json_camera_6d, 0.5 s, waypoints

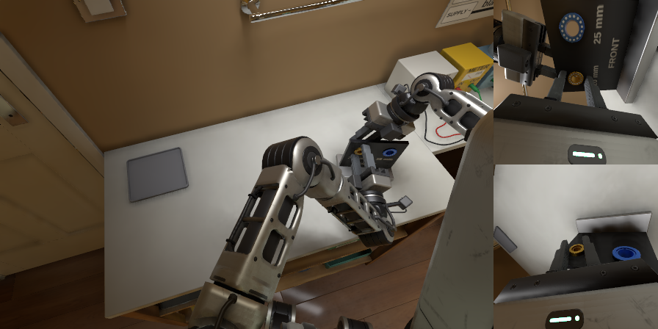R 302 -60 729, -40 47 79, 91 27 31, 27. L 298 -27 712, 7 -84 53, -25 50 83, 36. Base. Camera 690, -4 -54 -84
{"right": {"position": [0.302, -0.060, 0.729], "rotation": [0.065, -0.840, 0.538, 0.914, 0.267, 0.306], "gripper": 0.027}, "left": {"position": [0.298, -0.027, 0.712], "rotation": [0.966, 0.188, 0.179, -0.251, 0.502, 0.827], "gripper": 0.036}, "base": [0.000, 0.000, 0.000]}

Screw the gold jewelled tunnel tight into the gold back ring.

{"right": {"position": [0.302, -0.059, 0.729], "rotation": [0.066, -0.840, 0.539, 0.914, 0.268, 0.306], "gripper": 0.001}, "left": {"position": [0.299, -0.026, 0.713], "rotation": [0.974, -0.057, -0.218, 0.214, 0.538, 0.815], "gripper": 0.035}, "base": [0.000, 0.000, 0.000]}
